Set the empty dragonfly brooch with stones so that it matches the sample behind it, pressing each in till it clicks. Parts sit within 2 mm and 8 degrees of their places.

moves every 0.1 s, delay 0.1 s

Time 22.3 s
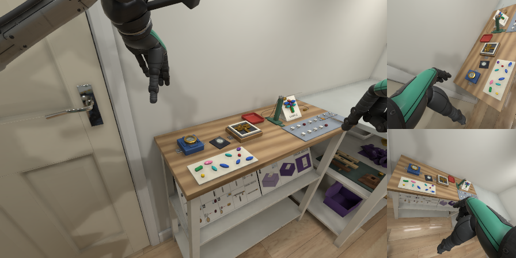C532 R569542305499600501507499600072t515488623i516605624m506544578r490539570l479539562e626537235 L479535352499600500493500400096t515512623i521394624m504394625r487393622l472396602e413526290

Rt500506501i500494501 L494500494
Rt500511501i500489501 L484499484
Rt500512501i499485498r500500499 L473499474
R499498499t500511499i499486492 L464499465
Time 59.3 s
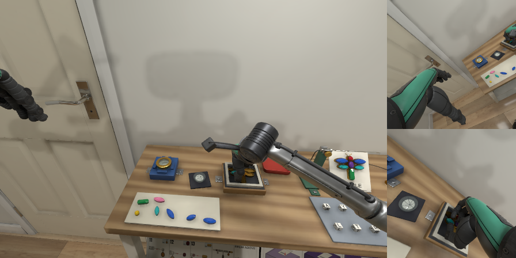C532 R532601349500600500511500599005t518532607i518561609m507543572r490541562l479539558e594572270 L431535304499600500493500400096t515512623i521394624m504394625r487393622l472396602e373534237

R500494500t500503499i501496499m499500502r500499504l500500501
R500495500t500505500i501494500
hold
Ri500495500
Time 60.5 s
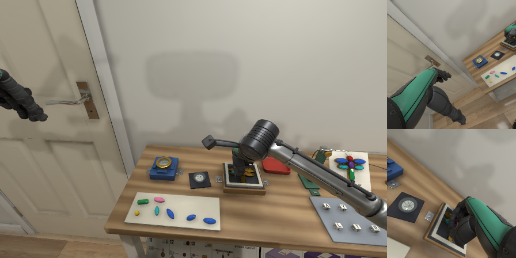C532 R532600349500600500511500599000t518540607i519552608m506543574r490540566l478539559e594572270 L431535304499600500493500400096t515512623i521394624m504394625r487393622l472396602e373534237

R500515498t501503498i501495498m500500497
Rr500500497l501500497
R501513498m500500497r500500497l500500498
Rm500500497r500500497l500500498
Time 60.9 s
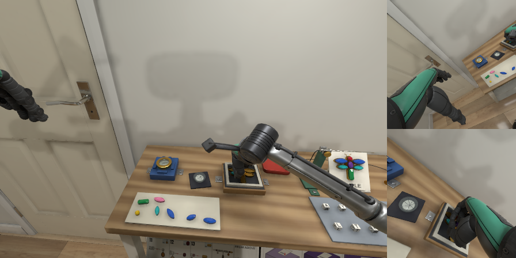C531 R532602350500600501511499599000t517540604i520551606m506543571r490540563l479540557e594573270 L431535304499600500493500400096t515512623i521394624m504394625r487393622l472396602e373534238

hold
R500511499t501503500m500500498r500500498l500500498
R500502499t501500501i500500501m501500500r500501500l501500500
R499493497t501494502i499507502m500500502r500500502l500500502
R493490488t500490502i498512502m500499504r500499503l500500503
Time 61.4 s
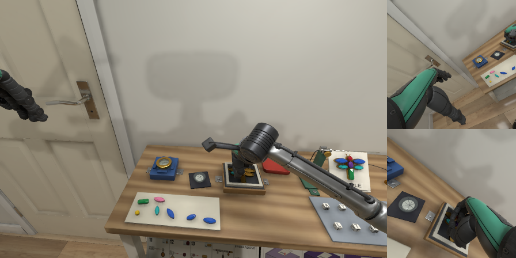C531 R532601349500600500511500599000t518540605i520552607m507543568r490540560l479540555e593573270 L431535304499600500493500400096t515512623i521394624m504394625r487393622l472396602e373534237

R484491477i498511501r500500505l500500503
R475497463500501500500m500500502e497504499
R468502453500502500500t500498500m500501502r500500502l500500502e493508499
R466505450500503500500r500500501e488512500
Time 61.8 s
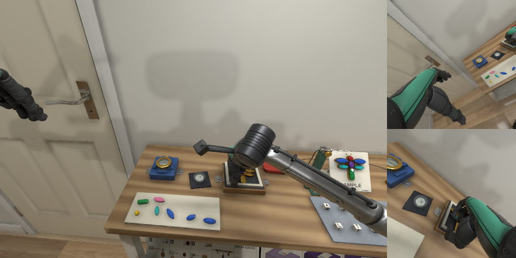C531 R524599337500600500512500599008t517531607i518564608m506542572r490540565l479540558e592575270 L431535304499600500493500400096t515512623i521394624m504394625r487393622l472396602e373534237

R466507450m500501502e484513501
R469507454499502500500l500499501e482513502
R474506461e482511503
R481505472499501500500
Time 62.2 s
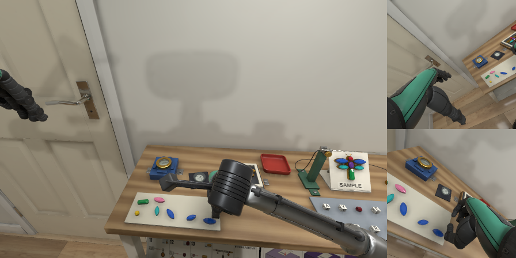C531 R511601317500600501515499599009t518530607i518564608m506543574r490540566l478539559e585580271 L431535304499600500493500400096t515512623i521394624m504394625r487393622l472396602e373534237

R488503483
R495501492
hold
R500500500
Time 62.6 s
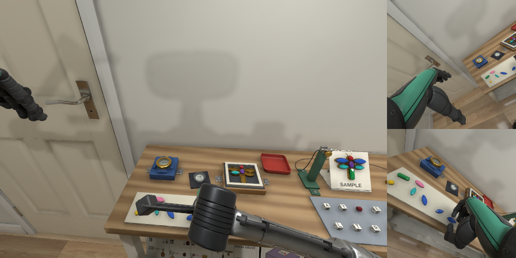C532 R507602311500600500515500599009t518530607i518564608m506544574r490540566l478539560e583581271 L431535304499600500493500400096t515512623i521394624m504394625r487393622l472396602e373534237

hold
hold
hold
hold
R505504503500502500500
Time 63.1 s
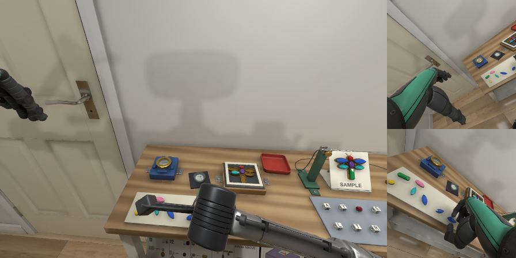C532 R506602311500600500515500599009t518530607i518564608m506544574r490540566l478539560e583581271 L431535304499600500493500400096t515512623i521394624m504394625r487393622l472396602e373534237

R508509507500503500500
R508511507
R506510504
R503506501
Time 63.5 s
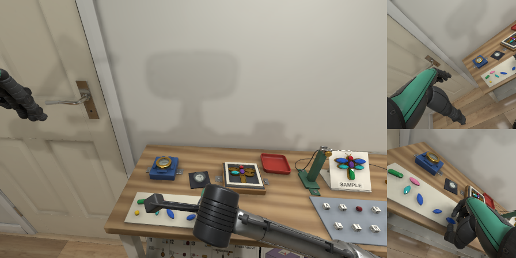C532 R509606313500600500518500598009t518530607i518564608m506544574r490540566l478539560e584582269 L431535304499600500493500400096t515512623i521394624m504394625r487393622l472396602e373534237

R501503500t500503500i500497500
R500501500t500505500i501495500
Ri501495500
Ri501494500
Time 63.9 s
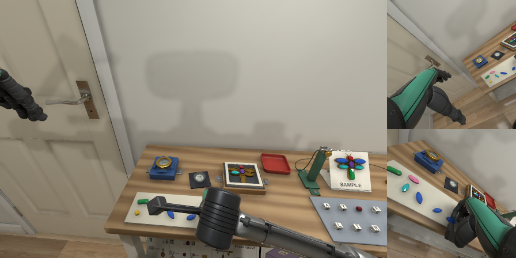C532 R510607313500600500518500598003t518534607i518560608m506544574r490540566l478539560e585582268 L431535304499600500493500400096t515512623i521394624m504394625r487393622l472396602e373534237

Ri500494500
R500500500t500498499i500498499
Rt500501498i500497497m500500497r500500497l501501498
Ri501498497
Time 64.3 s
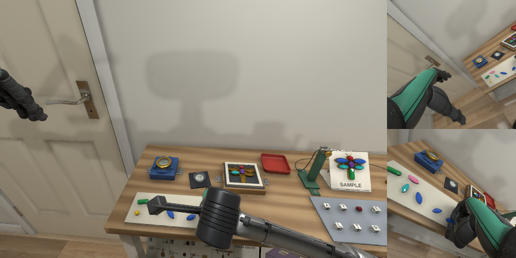C532 R510607313500600500518500598003t517533607i518558609m506544574r490540566l478539560e585582268 L431535304499600500493500400096t515512623i521394624m504394625r487393622l472396602e373534237

R500499500t501505498i501496498m500500497r500500497l501501497
R500496500m500500497r500500497
R501492502t500503499i500496499m500500497l500500498
R506487510t500502499i500497499m500500497r500500497l500500498
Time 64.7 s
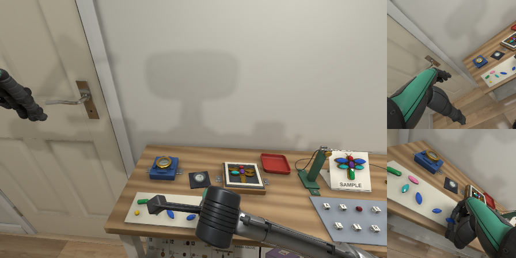C532 R510606313500600500518500598002t518534606i519558608m506544570r491540562l479540557e585582269 L431535304499600500493500400096t515512623i521394624m504394625r487393622l472396602e373534237

R512483521500499500500m500500497r499501498l500500498
R521483537500498500500m500500499
R527486549500497500500e515482504
R531490554500497500500e514482503
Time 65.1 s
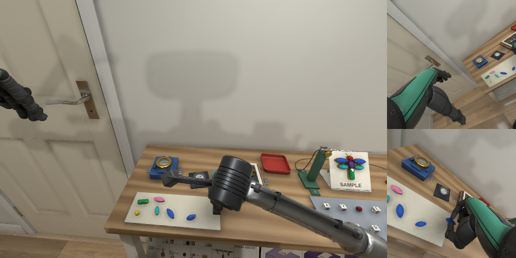C532 R518599328500600499515501599002t518534606i518558608m507544567r490541560l479540554e589576271 L431535304499600500493500400096t515512623i521394624m504394625r487393622l472396602e373534237

R531493554501496500500e510485503
R529497550501497500500e506489503
R524500543501498500500t500503498r500501500
R517502530501498500500t500504498i501496498m500500499r500501499l500501499
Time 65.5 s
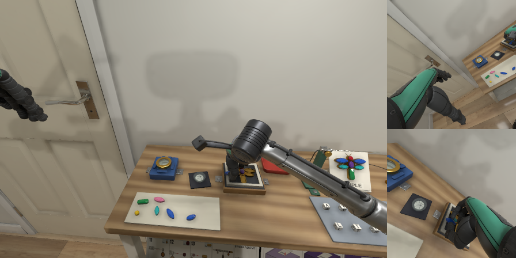C532 R529598347500600499511501599002t518534606i518558608m507544567r490541560l479540554e592572272 L431535304499600500493500400096t515512623i521394624m504394625r487393622l472396602e373534237

R510503517i501495498m500501498
R505502508r500501498l500501498
R501501502t500503499i501496498r500501499l501500499
Rt500502499i501497498m500500501r500500501l501500500
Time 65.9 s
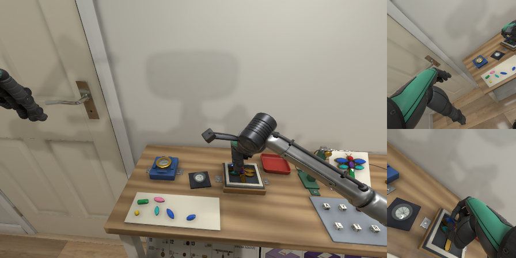C532 R532599354500600500510500600003t518534606i519557609m507545566r490542558l478541553e591571273 L431535304499600500493500400096t515512623i521394624m504394625r487393622l472396602e373534237

Rt500503499i500497498l501499501
Rm500499502l500499502
Rr500500501
hold
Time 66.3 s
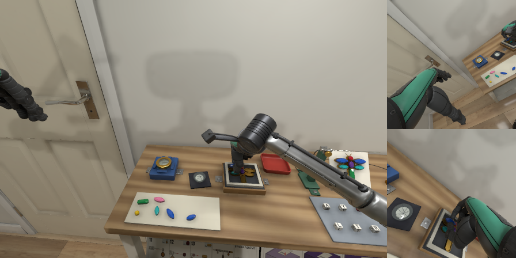C532 R532599354500600500510500600002t518534607i518557608m507544567r490541560l479540554e591571273 L431535304499600500493500400096t515512623i521394624m504394625r487393622l472396602e373534237

hold
R499501499
R498503499500501500500
R498504499
R499504500
R500503500
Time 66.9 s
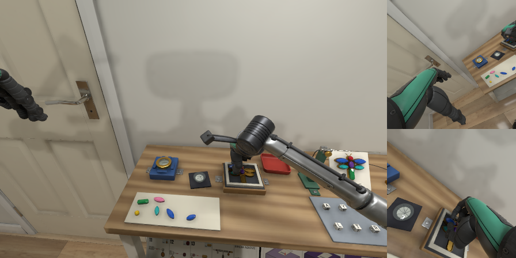C532 R532600353500600500511500599002t518534607i518557608m507544568r490542560l478540555e591572273 L431535304499600500493500400096t515512623i521394624m504394625r487393622l472396602e373534237

R500502500t500502499i500498499
Rt500501500i500499500
Rt500499500i500501500
Rt500498500
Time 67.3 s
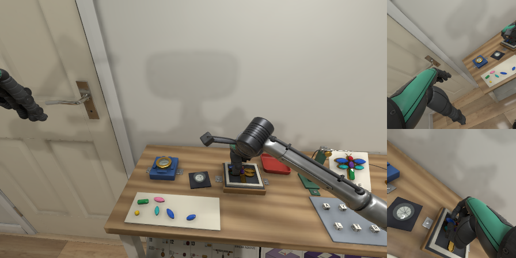C532 R532601353500600500511500599002t518534607i518557608m507544568r490542560l478540555e591572273 L431535304499600500493500400096t515512623i521394624m504394625r487393622l472396602e373534237

Rt500497501i500502500
Rt500498501
Rt500498501
R500498499i500501500
R501496500t500502500i500496499m500500507r500499506l501499505
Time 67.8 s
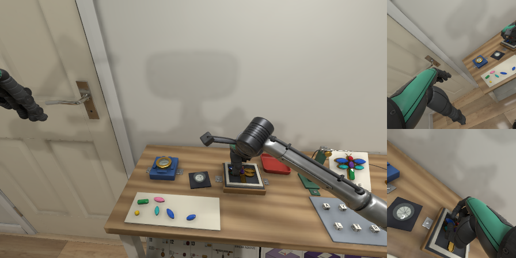C532 R532601353500600500511500599005t518532606i518560608m507544568r490542560l478540555e591572273 L431535304499600500493500400096t515512623i521394624m504394625r487393622l472396602e373534237

Rt500505500i501494500
hold
Rt500504500i501495500l500500501
Ri500496499
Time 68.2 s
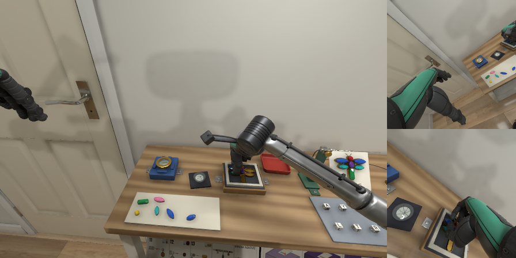C532 R532600353500600500511500599000t518536607i519554608m507544574r490541566l479539560e591571273 L431535304499600500493500400096t515512623i521394624m504394625r487393622l472396602e373534237

hold
R500500499t500503500
R500504499t500504500
R500509499t500505500
